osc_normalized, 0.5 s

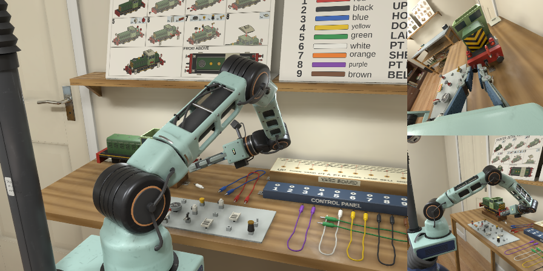R 570 114 881, -12 91 -40, 96 1 -27, 15. Base. Camera -542 -390 1376, 88 37 -31, 37 -93 -5

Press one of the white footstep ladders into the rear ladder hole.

[-0.002, -0.022, -0.004, -0.003, 0.001, -0.004, 0.64, 0.000, -0.001, -0.001]
